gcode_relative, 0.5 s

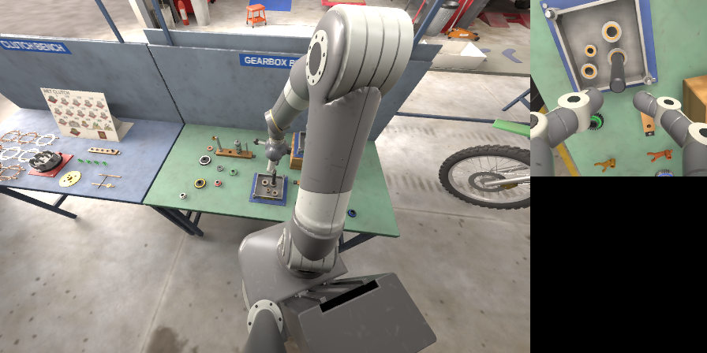R 464 -75 197, 0 -1 -100, 75 -66 1, 29, tips 0 -27 176, 30 123 158, 0 25 178, -30 124 158. Base. Head -19 58. Camera 6 134 892, 51 -17 -84, -33 -95 0

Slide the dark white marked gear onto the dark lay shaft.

G91 G1 X0.2 Y-0.2 Z0.6 A0.0 B0.0 C0.0 S28.7
M100 (ring) 0.0 2.3 -2.8
M100 (base) 14.9 0.0 0.0
